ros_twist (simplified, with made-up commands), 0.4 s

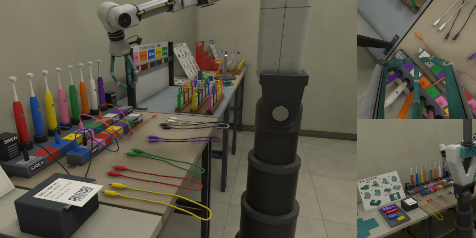R 574 -392 171, 1 -37 -93, -20 91 -36, 22, tips 0 -18 199, 15 9 199, -15 9 199. Base. Camera 45 644 391, 28 -91 -31, -96 -29 -1

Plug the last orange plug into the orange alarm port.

twist: {linear: {x: -0.098, y: -0.088, z: -0.141}, angular: {x: -0.44, y: -0.14, z: -0.33}}
gripper: {position: 0.022}
thumb: {thumb_x: 0.000, thumb_y: 0.000, thumb_z: 0.000}
index: {index_x: 0.000, index_y: 0.000, index_z: 0.000}
middle: {middle_x: 0.000, middle_y: 0.000, middle_z: 0.000}
cmd_vel: {linear: {x: 0.000, y: 0.000}, angular: {z: 0.000}}
